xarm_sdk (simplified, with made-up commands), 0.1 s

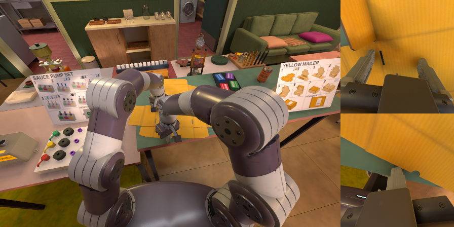R 334 6 14, -5 6 -100, 58 -81 -7, 0. L 528 39 17, 16 -6 -99, -37 -93 0, 89. Base. Head 0 49. Camera 32 -17 557, 65 1 -76, 0 -100 -1
right.set_servo_cartesian([334.3, 5.8, 14.3, -175.7, 0.5, 35.6])
right.set_gripper_position(0)
left.set_servo_cartesian([527.7, 38.7, 17.0, 180.0, -9.9, -21.8])
left.set_gripper_position(809)
base.move(0.0, 0.0, 0.0)
head.move(0.0, 48.7)

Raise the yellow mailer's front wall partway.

right.set_servo_cartesian([338.3, 6.4, 19.0, -175.9, 0.0, 35.7])
left.set_servo_cartesian([528.9, 38.5, 2.7, 179.6, -9.4, -21.8])
